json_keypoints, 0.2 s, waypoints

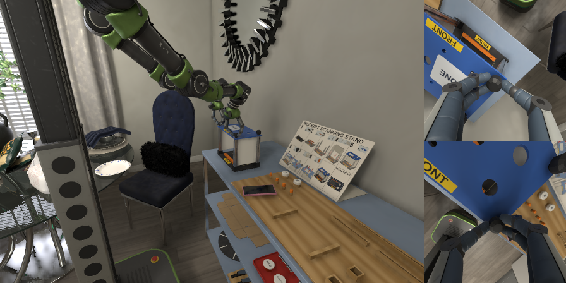R 649 6 230, 13 -16 -98, 65 -73 20, 16, tips 0 -16 145, 12 16 147, -12 17 146. L 693 252 229, 7 -19 -98, -37 91 -20, 16, tips 0 17 144, 12 -16 146, -12 -15 146. Base. Camera 20 -887 582, 45 83 -34, 88 -48 -2
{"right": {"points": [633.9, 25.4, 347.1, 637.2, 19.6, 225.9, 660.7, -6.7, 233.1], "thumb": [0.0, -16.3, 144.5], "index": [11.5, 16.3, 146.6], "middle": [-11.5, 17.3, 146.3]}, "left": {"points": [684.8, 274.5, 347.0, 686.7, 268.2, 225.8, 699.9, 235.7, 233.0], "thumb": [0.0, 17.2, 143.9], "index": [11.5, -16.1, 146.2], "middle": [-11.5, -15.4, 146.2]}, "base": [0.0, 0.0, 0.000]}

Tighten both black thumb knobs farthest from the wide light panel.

{"right": {"points": [644.2, 29.9, 347.0, 647.3, 17.1, 227.3, 652.5, -2.8, 231.4], "thumb": [0.0, 7.7, 133.5], "index": [11.5, -4.7, 136.6], "middle": [-11.5, -2.8, 137.3]}, "left": {"points": [694.8, 276.5, 347.7, 693.8, 263.6, 228.0, 692.1, 243.3, 232.0], "thumb": [0.0, -4.9, 133.8], "index": [11.5, 4.3, 137.2], "middle": [-11.5, 5.3, 137.3]}, "base": [0.1, -0.1, 0.000]}
